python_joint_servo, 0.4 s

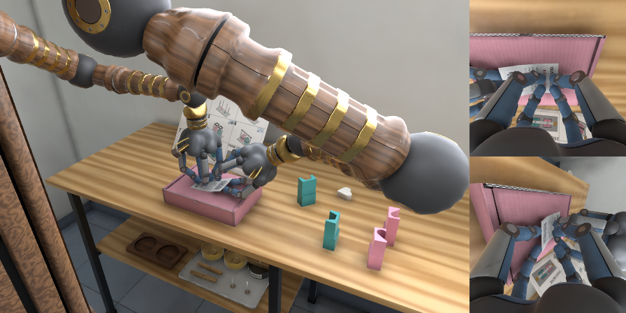R joints 77 63 -119 110 108 -48 -33, 492 -131 889, -6 81 -59, 67 47 58, 43, tips 0 -31 179, 31 0 179, 1 32 179, -33 0 180. L joints 25 62 -104 112 58 -88 45, 492 -41 872, 2 0 -100, -70 71 -2, 17, tips 0 18 179, 18 0 179, 1 -18 178, -19 0 179. Torso joints 428. Base. Camera -243 -589 1425, 76 44 -47, 48 -87 -4
right.servo_j([1.337, 1.107, -2.083, 1.918, 1.893, -0.836, -0.571])
right.gripper.move(0.043)
right.move_thumb(0.000, -0.031, 0.179)
right.move_index(0.031, 0.000, 0.179)
right.move_middle(0.001, 0.032, 0.179)
right.move_ring(-0.033, 0.000, 0.180)
left.servo_j([0.442, 1.086, -1.819, 1.953, 1.005, -1.543, 0.787])
left.gripper.move(0.017)
left.move_thumb(0.000, 0.018, 0.179)
left.move_index(0.018, 0.000, 0.179)
left.move_middle(0.001, -0.018, 0.178)
left.move_ring(-0.019, 0.000, 0.179)
torso.move(0.428)
base.move(0.000, 0.000, 0.000)

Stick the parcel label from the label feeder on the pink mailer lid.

right.servo_j([1.354, 1.111, -2.077, 1.913, 1.909, -0.859, -0.587])
right.gripper.move(0.042)
right.move_thumb(0.000, -0.030, 0.178)
right.move_index(0.030, 0.000, 0.179)
right.move_ring(-0.036, -0.003, 0.181)
left.servo_j([0.444, 1.081, -1.828, 1.947, 0.995, -1.533, 0.784])
left.gripper.move(0.023)
left.move_thumb(0.000, 0.021, 0.180)
left.move_index(0.021, 0.000, 0.180)
left.move_middle(0.002, -0.021, 0.180)
left.move_ring(-0.021, 0.001, 0.180)
